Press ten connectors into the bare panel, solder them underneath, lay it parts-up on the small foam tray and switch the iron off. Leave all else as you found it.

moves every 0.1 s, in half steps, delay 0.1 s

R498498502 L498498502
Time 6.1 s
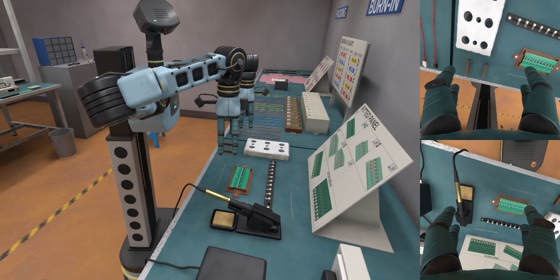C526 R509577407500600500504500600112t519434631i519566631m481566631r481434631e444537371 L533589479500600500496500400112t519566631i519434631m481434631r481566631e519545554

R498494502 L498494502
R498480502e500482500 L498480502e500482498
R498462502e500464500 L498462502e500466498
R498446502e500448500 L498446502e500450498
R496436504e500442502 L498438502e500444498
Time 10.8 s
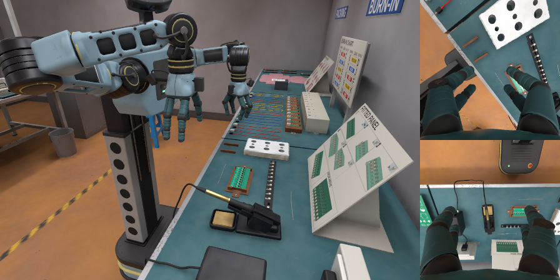C526 R481559392500600500529500596112t519434631i519566631m481566631r481434631e408520374 L525584482500600500571499430054t519535631i519465631m481465631r481534631e529533558

L504518540500454500500
L504516538500456500500
L504516538500456500500
L504516536500458502500
L504516532500464500500
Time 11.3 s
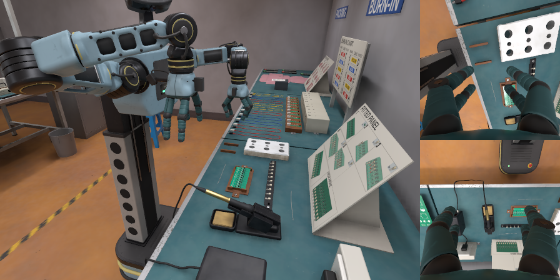C526 R481559392500600500529500596112t519434631i519566631m481566631r481434631e408520374 L526588490500600499591499458054t519535631i519465631m481465631r481535631e528535567

L503512526502472500500
L501506516502482500500
hold
hold
hold
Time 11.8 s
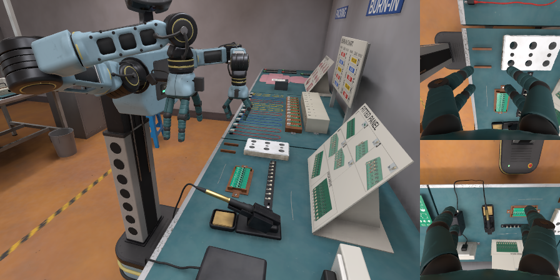C526 R481559392500600500529500596112t519434631i519566631m481566631r481434631e408520374 L527590493500600500596500471054t519535631i519465631m481465631r481535631e527535570

hold
hold
L498498504
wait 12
R498500502
R502504498504504498500
R508510494510508495500
R519520489517514491500
R533532488523518489500e511560483
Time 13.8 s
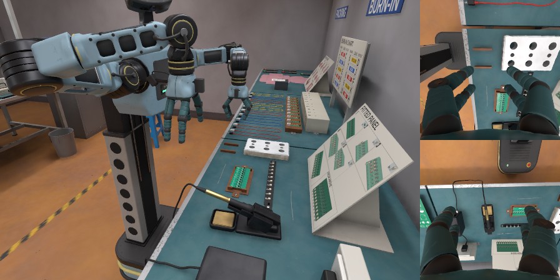C526 R482560391502600504532495595112t519434631i519566631m481566631r481434631e408523373 L527590493500600500596500471054t519535631i519465631m481465631r481535631e527535570

R547546491529520488500e523578479
R562560499533518490500
R579570516535516492500e561600481 Le498500500
R596576539532510496500e587594487
R611576564526504497500e606578496 Le500494500
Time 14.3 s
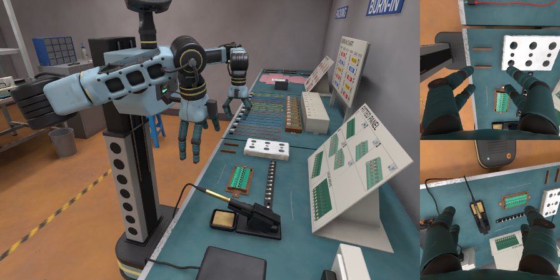C526 R495573391511596527544471585112t519434631i519566631m481566631r481434631e418543369 L527590493500600500596500471054t519535631i519465631m481465631r481535631e527535570

R619574589516496501500e628562505
R620568605506490504500e641536516
R614562613492486506500e649512528
R604552608480484505500e642490538
R591542595468484500500e632468545
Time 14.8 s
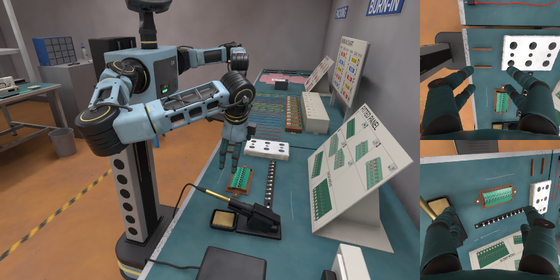C526 R521589411505594535540466585112t519434631i519566631m481566631r481434631e449551373 L527590493500600500596500471054t519535631i519465631m481465631r481535631e527534570

R576532576462486498500e613454548
R565522554458488496500e595444549
R552514533460490494500e578444546
R541506518464492492500e554450539
R528500508474496493500e538466530
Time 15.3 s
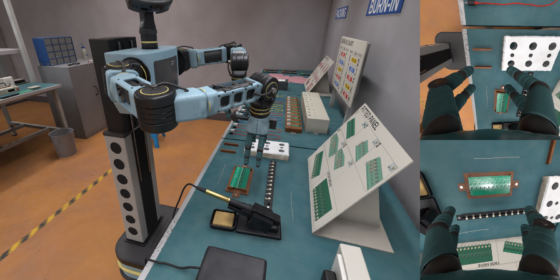C526 R537596424502600508531492595112t519434631i519566631m481566631r481434631e470540383 L527590493500600500596500471054t519535631i519465631m481465631r481535631e527535570

R516498503484498495500e523482519
R506498500e510494509
Re502496502
hold
hold
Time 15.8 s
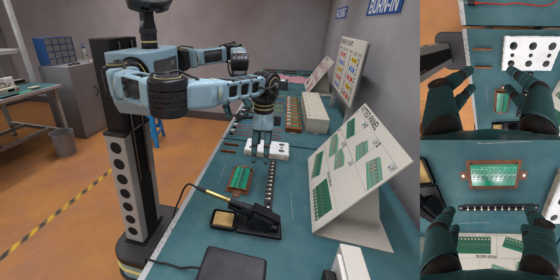C526 R540596425505600499529500596112t519434631i519566631m481566631r481434631e472538385 L527590493500600500596500471054t519535631i519465631m481465631r481535631e527534570

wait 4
R496498502
hold
hold
R498498500
hold
Rt500503500i500497500m500497500r500503500
Rt500512500i500488500m500488500r500512500
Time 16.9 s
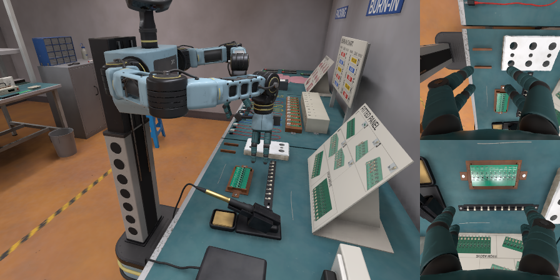C526 R540595425505600499529500596112t519434631i519566631m481566631r481434631e472538385 L527590493500600500596500471054t519535631i519465631m481465631r481535631e527534570

R496496500t500512500
Rt500511500i500489500m500489500r500511500
Rt500511499i500490499m500490499r500510499
Rt500511496i500489498m500489498r500511498
Rt500511490i500489493m500489493r500511493
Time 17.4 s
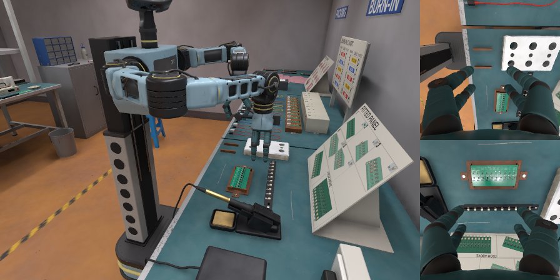C526 R540595424505600499529500596081t519452631i519550631m481550631r481450631e472537385 L527590493500600500596500471054t519535631i519465631m481465631r481535631e527534570

Rt500517482i500486486m500486486r500514486
Rt500515485i500484483m500484483r500516483
Rt500511489i500487486m500487486r500513486
Rt500509494i500490490m500490490r500510490
Rt500508497i500491494m500491494r500508494
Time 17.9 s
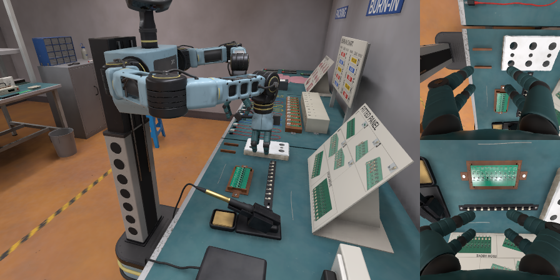C526 R540595424505600499529500596039t519473612i519529614m481529614r481471614e472537385 L527590493500600500596500471054t519535631i519465631m481465631r481535631e527534570

Rt500509498i500492496m500492496r500508496
Ri500491498m500491498r500509498
Rt500506499i500494499m500494499r500506499
Ri500495500m500495500r500505500
Rt500501500i500499500m500499500r500501500
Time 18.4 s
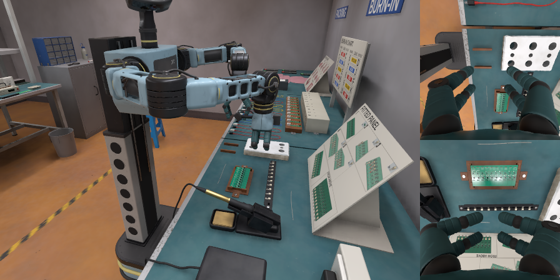C526 R540595424505600499529500596017t519485609i519518609m481518609r481482609e472537385 L527590493500600500596500471054t519535631i519465631m481465631r481535631e527534570

Rt500501500i500498500m500498500r500502500
R503514490i500498499m500498499r500502499
R509532476i500498500m500498500r500502500
R514556459t500501499i500498499m500498499r500502499
R519572447498500498500t500500501i500499500m500499500r500502500
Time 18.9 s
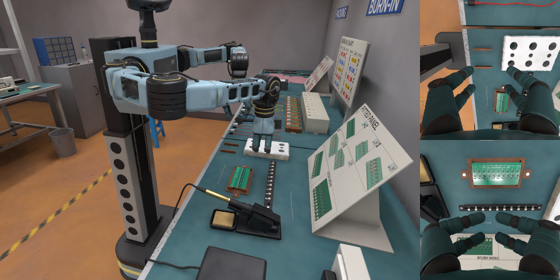C526 R541600421505600499529500596012t519486609i519515609m481515609r481485609e472540385 L527590493500600500596500471054t519535631i519465631m481465631r481535631e527534570

R522582437
R524586435t500500501
R524586435
R524584437
R521572445
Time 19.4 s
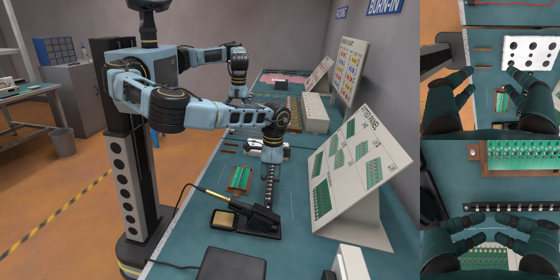C526 R547619407505600498529500596012t519486609i519514609m481514609r481486609e472548386 L527590493500600500596500471054t519535631i519465631m481465631r481535631e527534570

R517558455
R508536472
R503516488
hold
hold
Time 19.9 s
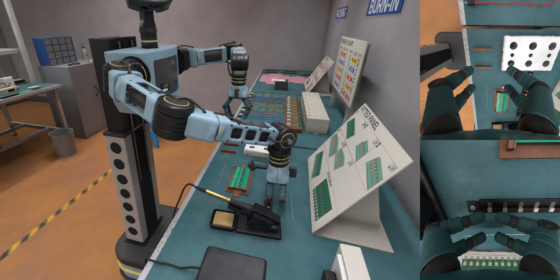C526 R549627401505600498529500596012t519486609i519514609m481514609r481486609e473552388 L527590493500600500596500471054t519535631i519465631m481465631r481535631e527534570

R498508502
R496516502e506502504
R496518502
R496512502
R498506502
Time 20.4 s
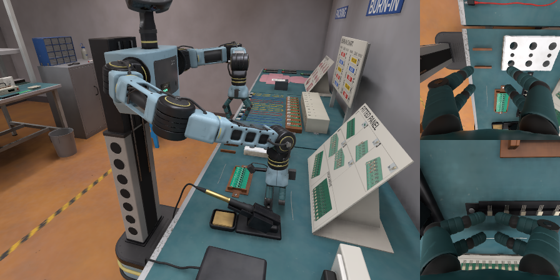C526 R549630401505600498529501596012t519486609i519514609m481514609r481486609e474552388 L527590493500600500596500471054t519535631i519465631m481465631r481535631e527534570

hold
hold
Rt500505500i500495501m500496501r500505501
hold
Rt500505499i500495500m500495500r500505500
Rt500505500i500495500m500495500r500505500
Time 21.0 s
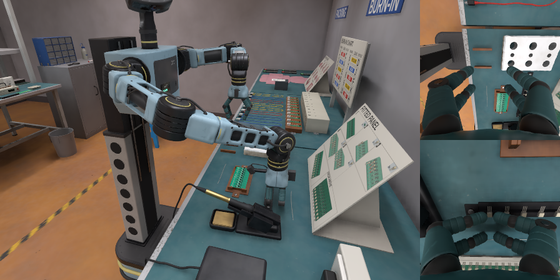C526 R549631401505600498529500596004t519491609i519511609m481511609r481490609e474553388 L527590493500600500596500471054t519535631i519465631m481465631r481535631e527534570

Rt500505500i500495500m500495500r500505500
Rt500499500i500500499m500495500
Rt500500499i500498499m500499499r500501499
Rt500503498i500495497m500496497r500504497
Rm500496496r500505496
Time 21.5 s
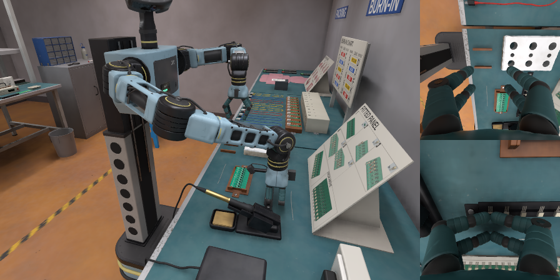C526 R549630401505600498529500596000t519493609i519508609m481507609r481494609e474553388 L527590493500600500596500471054t519535631i519465631m481465631r481535631e527534570

hold
Rr500504497
R498492502
R494484504i500495497
R471474518
R442470535
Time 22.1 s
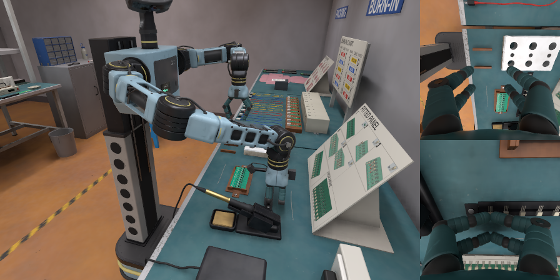C526 R549629401506600498529500596000t519494609i519508609m481507609r481495609e473551387 L527590493500600500596500471054t519535631i519465631m481465631r481535631e527534570

R419472548
R409476551
R407490555e456488467
R409504555
R417512549
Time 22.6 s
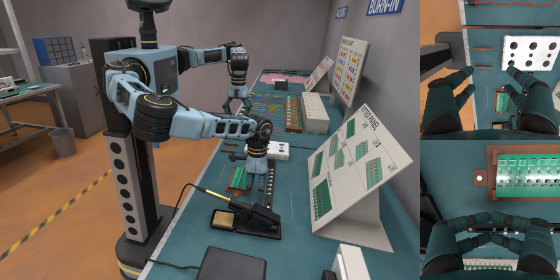C526 R531624412507600497529501596000t519494609i519508609m481507609r481495609e462548378 L527590493500600500596500471054t519535631i519465631m481465631r481535631e527534570

R430514542
R454516527
R477516515
hold
hold
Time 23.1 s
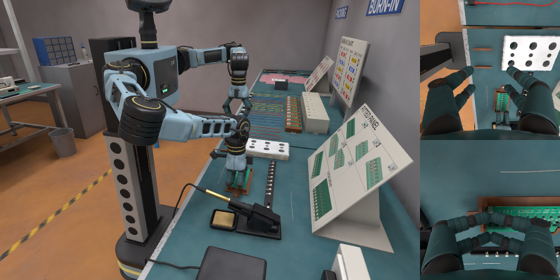C526 R520628418506600498529501596000t519494609i519508609m481507609r481495609e458550376 L527590493500600500596500471054t519535631i519465631m481465631r481535631e527534570

hold
hold
R500502498502500500500
R502506496
R502510496
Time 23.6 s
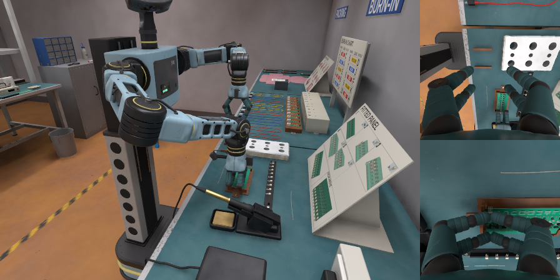C526 R520629418505600499530500596000t519494609i519508609m481507609r481495609e458550376 L527590493500600500596500471054t519535631i519465631m481465631r481535631e527534570

R500512500
R498514502
R498516502
R498516500
hold
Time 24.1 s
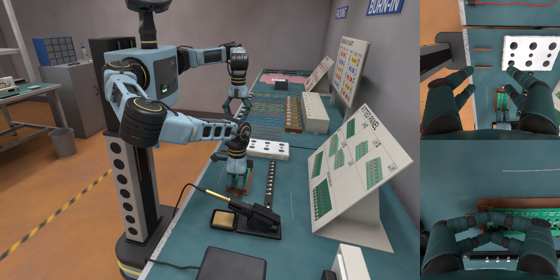C526 R521630418505600499529500596000t519494608i519508608m481507609r481495609e459551377 L527590493500600500596500471054t519535631i519465631m481465631r481535631e527534570

R498508500500502500500
R498502500i500496499m500497498r500503498
R498498500t500501500i500499500m500499500r500501500
R498496502t500499500i500501500m500501500r500499500
R498486502t500496500i500503500m500503500r500497500
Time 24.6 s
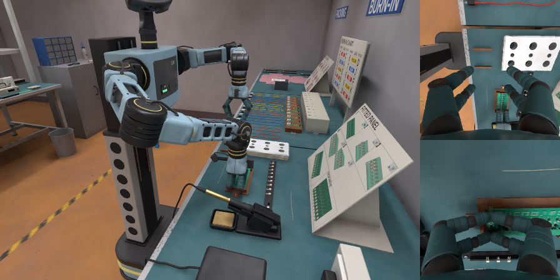C526 R521630418505600499530499595000t519494608i519508609m481507609r481494609e458551377 L527590493500600500596500471054t519535631i519465631m481465631r481535631e527535570

R502476500t500493500i500506500m500506500r500492500
R527470489i500505500
R557472479m500504500e531488516
R582476471e549488527
R592484467t500499501
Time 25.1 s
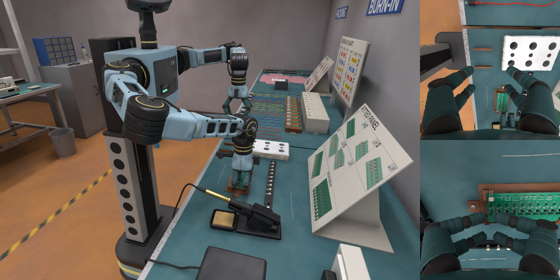C526 R529625415505600499530499595010t519487608i519514609m481513609r481486609e462549379 L527590493500600500596500471054t519535631i519465631m481465631r481535631e527534570

R592498467m500501500
R590510467
R580518470
R567520476
R541514486
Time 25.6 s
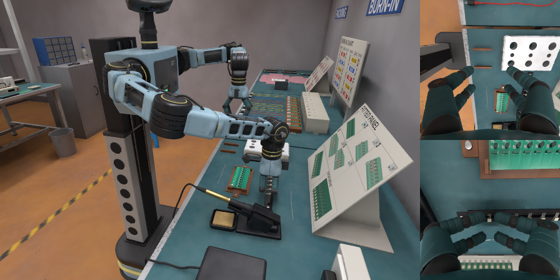C526 R548627408504600500530499595011t519486609i519514609m481514609r481486609e474551388 L527590493500600500596500471054t519535631i519465631m481465631r481535631e527534570

hold
R502500498
hold
hold
R498510500498498500500
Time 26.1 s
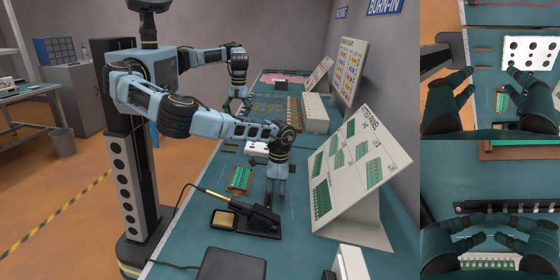C526 R551627407505600499530499595011t519486609i519514609m481514609r481486609e476552390 L527590493500600500596500471054t519535631i519465631m481465631r481535631e527535570

R498518500
R498520500
R498514500
hold
hold
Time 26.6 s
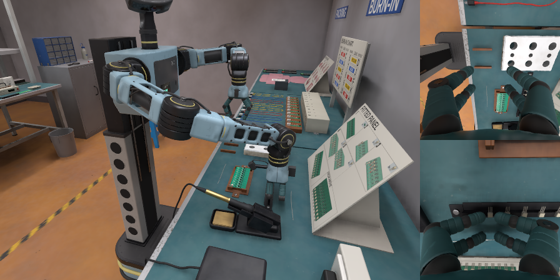C526 R551631406505600498529500596011t519486609i519514609m481514609r481486609e476554391 L527590493500600500596500471054t519535631i519465631m481465631r481535631e527535570

Rt500505500i500495501m500495500r500505500
hold
R498500502t500505500i500495500m500495500r500505500
Rt500505500i500495500m500495500r500505500
Rt500503500i500495500m500495500r500505500
Rt500500499i500499499m500499499r500501499
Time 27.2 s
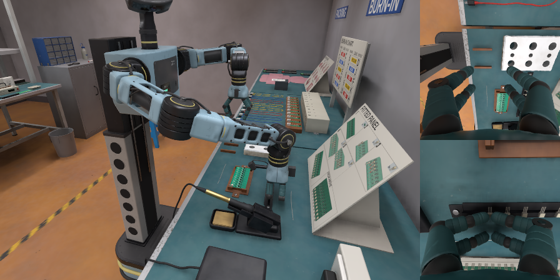C526 R551631407505600498529500596000t519492609i519509609m481508609r481492610e476554391 L527590493500600500596500471054t519535631i519465631m481465631r481535631e527535570

Rt500501498i500497497m500498497r500502497
Ri500497497m500498497r500503497
Rt500503499i500497498m500497497
Rr500503498
hold
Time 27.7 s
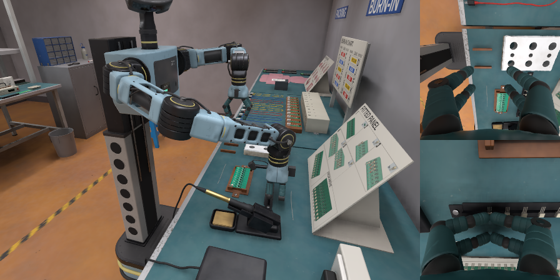C526 R551631407505600498529500596000t519493608i519507608m481507608r481494608e476554391 L527590493500600500596500471054t519535631i519465631m481465631r481535631e527535570

R498492500t500502499m500497499
R494484504
R469474514
R440470529e468476462
R418472539
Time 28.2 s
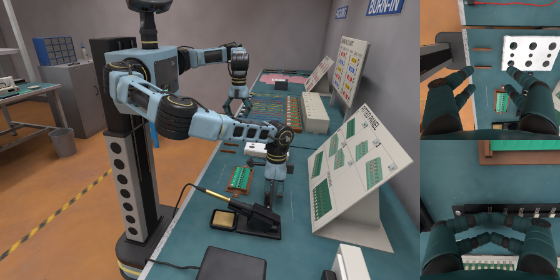C526 R547627409505600498529501596000t519493608i519507608m481506608r481494608e473551387 L527590493500600500596500471054t519535631i519465631m481465631r481535631e527535570

R407476545500500500500
R405490549
R405502549
R415512543
R428516536
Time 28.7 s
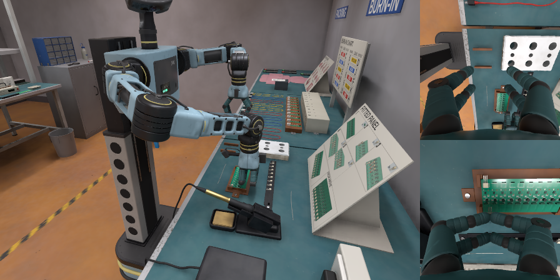C526 R527625419506600497529501596000t519493608i519507608m481506608r481494608e462549379 L527590493500600500596500471054t519535631i519465631m481465631r481535631e527535570

R453516523
R475514511
R494508504
hold
hold
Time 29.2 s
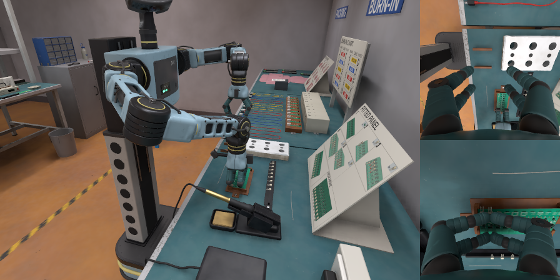C526 R521628421505600498529501596000t519493608i519507608m481506608r481494608e460550378 L527590493500600500596500471054t519535631i519465631m481465631r481535631e527535570

hold
R500502502
R502504500
R502508500
R500510500
R498514502
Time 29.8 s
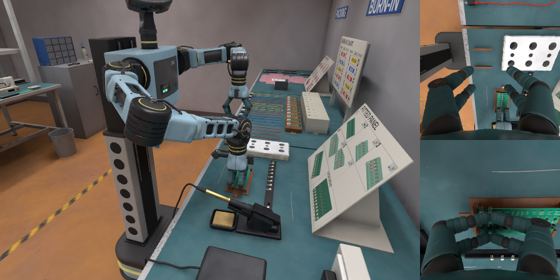C526 R522629421505600498529501596000t519493608i519507608m481506608r481494608e461551378 L527590493500600500596500471054t519535631i519465631m481465631r481535631e527534570

R498514502
R498514502
hold
R498506500
R498500500i500498500m500498499r500502499e502494500
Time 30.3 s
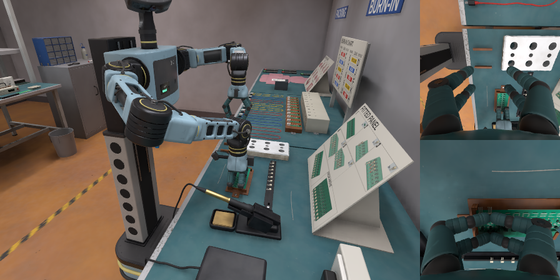C526 R522630421505600498529501596000t519493607i519507607m481506608r481494608e461551378 L527590493500600500596500471054t519535631i519465631m481465631r481535631e527535570

R498498500500502498500t500501500i500499500m500499500r500501500
R498494500t500499500i500501500m500501500r500499500
R498486500t500496500i500503500m500503500r500497500
R502476500t500495500i500505500m500506500r500494500
R528470494500500500500t500495501m500506500r500494500
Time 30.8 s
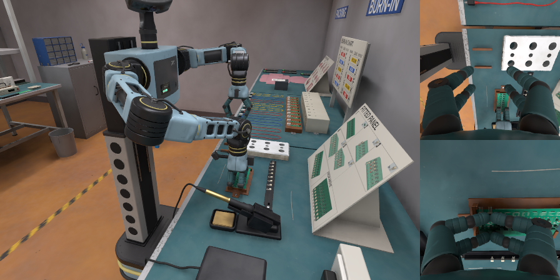C526 R522629421505600498530500595002t519491607i519509608m481508609r481492609e461550378 L527590493500600500596500471054t519535631i519465631m481465631r481535631e527534570

R559470485i500504501
R583476479t500498501
R594486475
R596498475r500499500
R594510475e561508554
